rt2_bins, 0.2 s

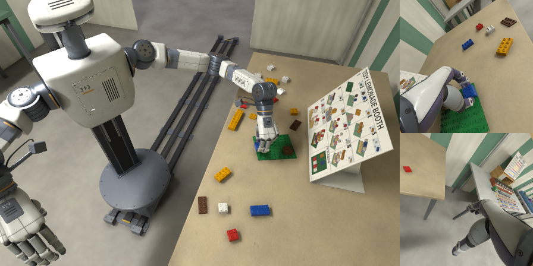R 539 -315 273, 0 0 -100, 100 0 0, 96, tips 15 -12 123, 21 106 124, 4 106 125, -13 107 122, -28 104 102. L 602 401 52, -1 -2 -100, -85 53 0, 26, tips 15 -25 124, 23 -66 125, 7 -66 125, -9 -40 58, -21 -40 53. Base. Camera 922 -151 838, -52 40 -76, 64 77 -3

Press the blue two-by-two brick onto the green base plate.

0 128 128 128 128 128 128 0 128 128 128 128 128 128 128 128 128 128 128 128 128 128 128 147 146 126 127 129 117 226 128 128 128 128 128 128 128 128 128 127 127 128 128 128 128 128 128 128
